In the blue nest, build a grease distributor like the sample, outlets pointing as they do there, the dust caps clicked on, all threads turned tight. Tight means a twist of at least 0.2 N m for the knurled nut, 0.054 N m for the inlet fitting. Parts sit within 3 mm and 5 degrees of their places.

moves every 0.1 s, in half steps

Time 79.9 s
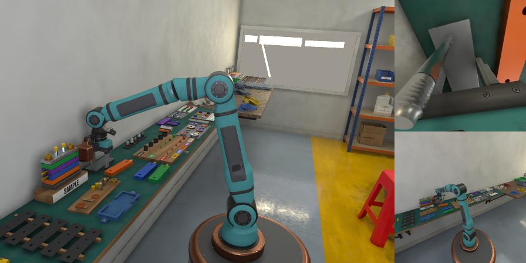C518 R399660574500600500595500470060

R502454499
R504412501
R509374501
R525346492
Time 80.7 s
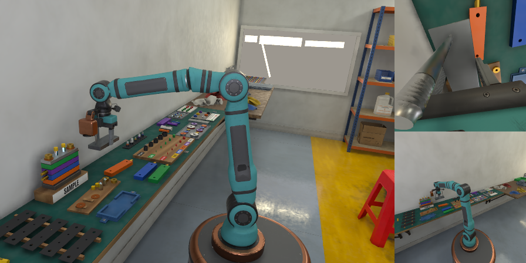C518 R408628566500600500595500470060

R573460366
R571480358
R566494356
R564504354
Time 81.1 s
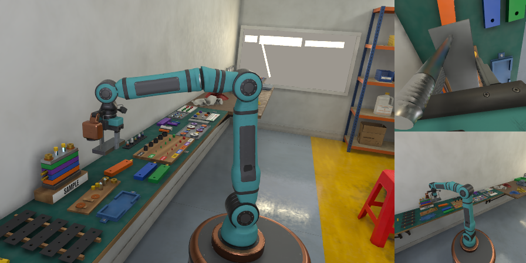C518 R420624542500600500595500470060

R560514356
R556526357
R553538360
R548552366
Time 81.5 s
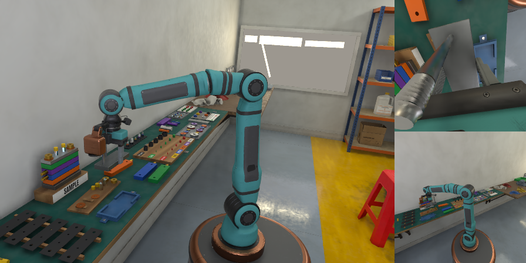C518 R429630517500600500595500470060

R543564376
R534574399
R525578425
R514564458
